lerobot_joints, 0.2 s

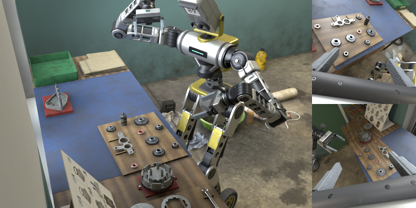R joints 99 47 -34 124 -80 90 38, 344 -102 1289, 54 63 -56, 73 -68 -5, 110. L joints 22 54 11 113 -72 93 -26, 396 258 1070, 24 -79 -57, -91 -39 16, 110. Torso joints 398. Base. Camera 1386 1022 1864, -59 -61 -53, -72 70 -2
{"right_j1.pos": 98.5, "right_j2.pos": 47.0, "right_j3.pos": -34.1, "right_j4.pos": 123.6, "right_j5.pos": -79.7, "right_j6.pos": 90.0, "right_j7.pos": 38.5, "right_grip.pos": 100, "left_j1.pos": 22.2, "left_j2.pos": 53.7, "left_j3.pos": 10.9, "left_j4.pos": 112.5, "left_j5.pos": -71.7, "left_j6.pos": 93.5, "left_j7.pos": -26.4, "left_grip.pos": 100, "t1.pos": 398.3, "forward.pos": 0.0, "left.pos": 0.0, "turn_left.pos": 0.0}

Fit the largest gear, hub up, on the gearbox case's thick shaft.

{"right_j1.pos": 98.5, "right_j2.pos": 47.1, "right_j3.pos": -34.1, "right_j4.pos": 123.7, "right_j5.pos": -79.7, "right_j6.pos": 90.0, "right_j7.pos": 38.5, "right_grip.pos": 100, "left_j1.pos": 22.3, "left_j2.pos": 53.8, "left_j3.pos": 10.8, "left_j4.pos": 112.5, "left_j5.pos": -71.7, "left_j6.pos": 93.5, "left_j7.pos": -26.4, "left_grip.pos": 100, "t1.pos": 398.3, "forward.pos": 0.0, "left.pos": 0.0, "turn_left.pos": 6.6}
